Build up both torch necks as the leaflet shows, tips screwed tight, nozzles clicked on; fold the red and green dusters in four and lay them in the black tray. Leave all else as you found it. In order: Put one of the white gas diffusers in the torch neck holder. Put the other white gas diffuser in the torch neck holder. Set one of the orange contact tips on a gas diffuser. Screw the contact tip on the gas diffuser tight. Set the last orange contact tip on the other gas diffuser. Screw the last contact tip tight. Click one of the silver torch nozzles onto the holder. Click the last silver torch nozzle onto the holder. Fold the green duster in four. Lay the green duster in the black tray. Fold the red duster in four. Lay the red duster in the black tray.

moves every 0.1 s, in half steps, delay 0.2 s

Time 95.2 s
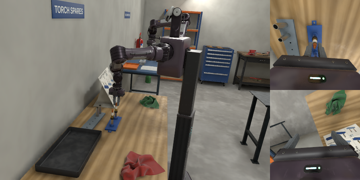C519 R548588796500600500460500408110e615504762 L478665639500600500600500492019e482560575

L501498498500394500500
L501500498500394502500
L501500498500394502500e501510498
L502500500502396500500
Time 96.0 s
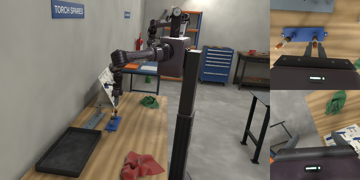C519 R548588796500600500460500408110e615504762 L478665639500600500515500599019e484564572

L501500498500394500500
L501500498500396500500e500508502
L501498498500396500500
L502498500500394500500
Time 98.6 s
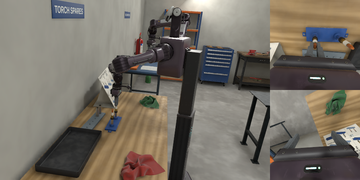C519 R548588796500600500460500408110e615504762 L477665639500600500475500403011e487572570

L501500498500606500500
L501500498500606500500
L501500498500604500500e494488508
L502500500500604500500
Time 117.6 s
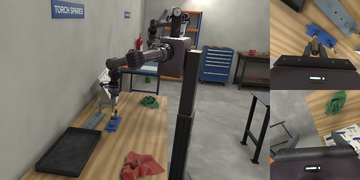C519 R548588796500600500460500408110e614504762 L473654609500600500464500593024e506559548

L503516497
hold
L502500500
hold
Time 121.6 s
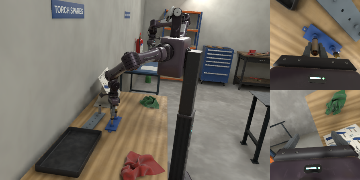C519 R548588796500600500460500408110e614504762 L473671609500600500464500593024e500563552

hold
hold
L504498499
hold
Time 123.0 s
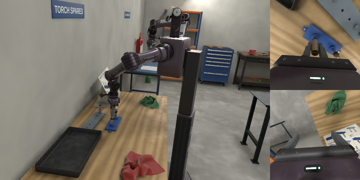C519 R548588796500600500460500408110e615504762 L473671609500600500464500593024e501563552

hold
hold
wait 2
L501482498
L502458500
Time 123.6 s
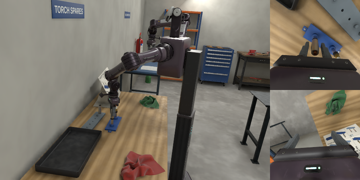C519 R548588796500600500460500408110e615504762 L473671609500600500464500593040e501563552

L501430504
L495416514500498500500
L475438543500486500500
L456472574500476498500
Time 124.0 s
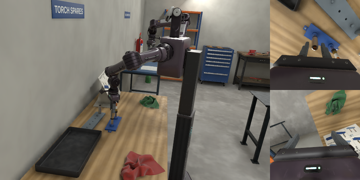C519 R548588796500600500460500408110e615504762 L473662610500600500464500593040e503561550

L446498591500472498500
L445508596500470500500e423500590
L448510593500470500500e434500592
L450506592500472502500e443508596
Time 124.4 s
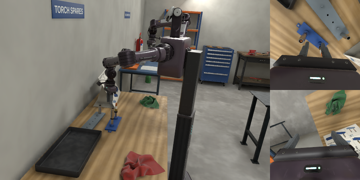C519 R548588796500600500460500409110e614504762 L465654624500600500450500587040e492560560

L452508590500472502500
L451512588500472500500
L455534577500476500500
L463554562500482502500
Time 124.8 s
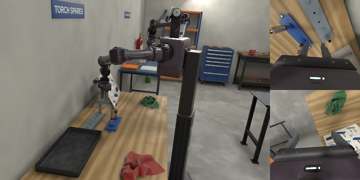C519 R548588796500600500460500408110e615505761 L453657645500600500432500573040e480562581

L480556536500490502500
L492542510
L499522496
L502506493
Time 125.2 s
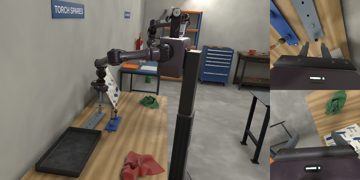C519 R548589797500600500460500408110e615505762 L445666659501600499422501563040e475568598

hold
hold
hold
hold
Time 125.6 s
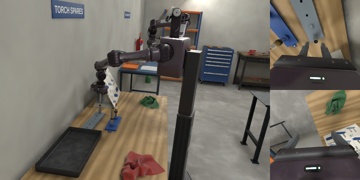C519 R548588796500600500460500408110e615505761 L445669659500600500423500563040e475569599

hold
hold
L501500496
hold
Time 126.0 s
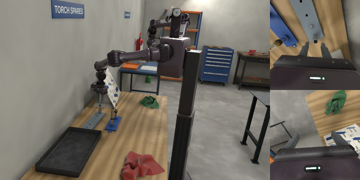C519 R548588797500600500460500408110e615505762 L445669659500600500423500563040e475569599

hold
hold
L500508498
L498518499
L500528498
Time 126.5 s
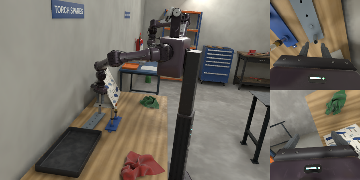C519 R548588797500600500460500408110e615505762 L444670659500600500423500563040e476570599

L500536500
L502540500
L501540498
L501538498
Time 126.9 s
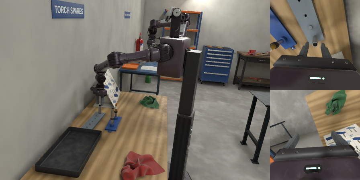C519 R548588796500600500460500408110e615505762 L444676659500600500423500563040e476573601

L501536498
L501528498
L501518498
L501508498
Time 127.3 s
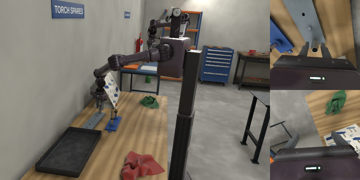C519 R548588797500600500460500408110e615505762 L444685659500600500422500563040e477578604

hold
hold
L501498498500498500460
hold
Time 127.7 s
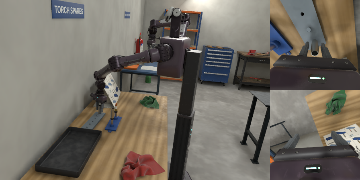C519 R548588797500600500460500408110e615505762 L444687659500600500423500563040e477579605

hold
hold
hold
hold
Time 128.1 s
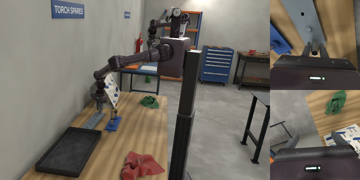C519 R548588797500600500460500408110e615505762 L444687659500600500422500563024e477579605

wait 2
L501490498
L501476498
L500446498e494468491
L501418498
L509400494
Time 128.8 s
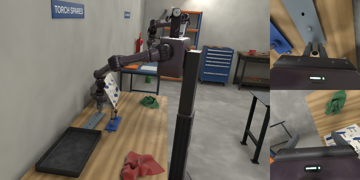C519 R548588797500600500460500408110e615505762 L444685659500600500422500563024e477578604

L520396489
L534400479
L548408470e507450451
Re493494504 L564424460e512436446
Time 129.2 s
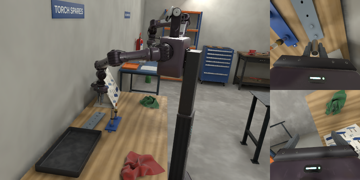C519 R548588797500600500460500408110e615504762 L445665658499600500422500563024e476567596

L577442453e517432442
L588462446e523454443
L592478445e528480438
L582498449e526502446
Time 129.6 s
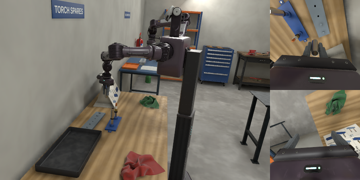C519 R548588796500600500460500408110e615504762 L461647649499600500422499563024e480552580

L566516459e519508460
L538534477
L513544493
L502544500
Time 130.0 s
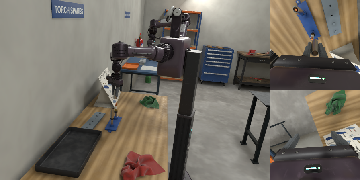C519 R548588796500600500460500408110e615504762 L477648639500600500422500563024e484554571

L500536500
L501526498
L503516497
L503508497
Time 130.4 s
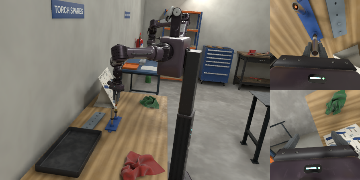C519 R548588797500600500460500408110e615504762 L477656639500600499422501563024e484557572

hold
hold
hold
L502500500
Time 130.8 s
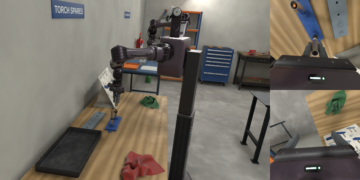C519 R548588796500600500460500408110e615504762 L477659639500600500422500563024e483558573

L502506500
L501510498
L501510498
L501510498
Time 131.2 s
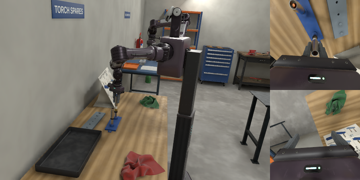C519 R548588796500600500460500408110e615504762 L477660639500600500422500563024e483558573

L501510498
L502510500
L502508500
L501508498
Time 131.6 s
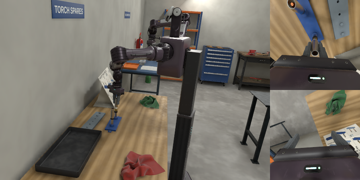C519 R548588796500600500460500408110e615504762 L477662639500600499422500563024e483559573

L501510498
L501510498
L501510498
L502510500
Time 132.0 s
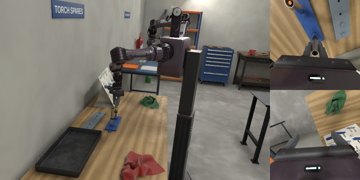C519 R548588796500600500460500408110e615504762 L477665639500600500422500563024e483561574

L502508500
hold
hold
L501498498502500500500
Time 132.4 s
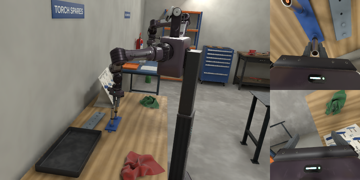C519 R548588796500600500460500408110e615504762 L477667639500600499422500563024e482561575

hold
hold
L502504500
L502510500
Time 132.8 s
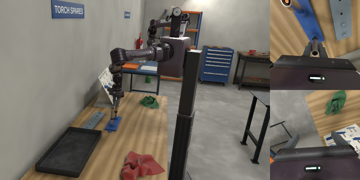C519 R548588796500600500460500408110e615504762 L477667639500600500422500563024e483561574

L502512500
L502514500
L502514500
L502514500
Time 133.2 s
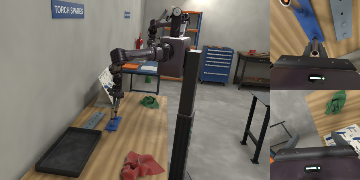C519 R548588796500600500460500408110e615504762 L477669639500600500422500563024e482562575

L502518500
L502520500
L502516500
hold
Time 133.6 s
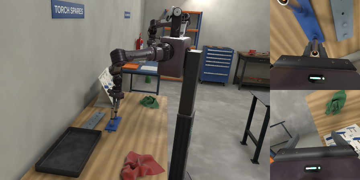C519 R548588796500600500460500408110e614504762 L477670639500600500422500563024e482563575

L502508500
L502504500
L502498500
L502494500
hold
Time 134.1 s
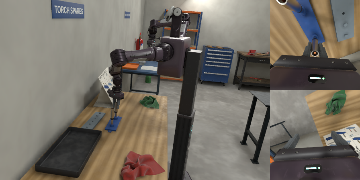C519 R548588796500600500460500408110e614504762 L477671639500600500422500562024e482563575

hold
L504498499
hold
hold
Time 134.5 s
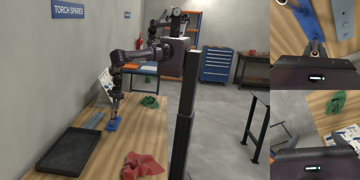C519 R548588796500600500460500408110e615504762 L477671639500600500422500563024e482563575

hold
L502498500
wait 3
L502498500500500500516
hold
hold
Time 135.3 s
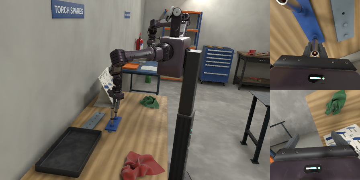C519 R548588796500600500460500408110e615504762 L477671639500600500422500563024e482563575

hold
L501500498
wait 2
L501496498
L501482498
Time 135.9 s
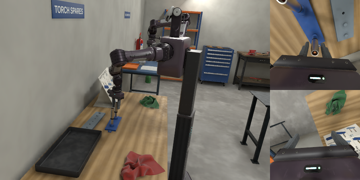C519 R548588796500600500460500408110e615504762 L477671639500600500422500563040e482563575

L501462498
L501434498
L501412496500498500500
L501408485503488497500
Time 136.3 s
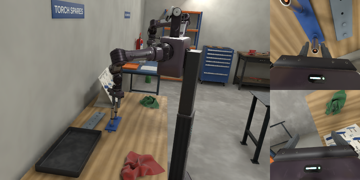C519 R548588796500600500460500408110e615504762 L477665639500600500422500563040e483560573

L500416473507474496500
L498428457511460495500
L498434447515450492500
L498438447520450491500
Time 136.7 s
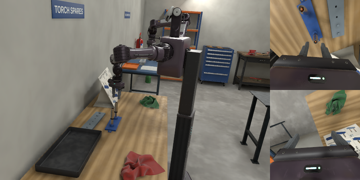C519 R548588797500600500460500408110e615504762 L477648636501600503416499555040e488556565

L495440454525452494506
L495446462532456496500
L495450470536460497500
L495452472539462499500
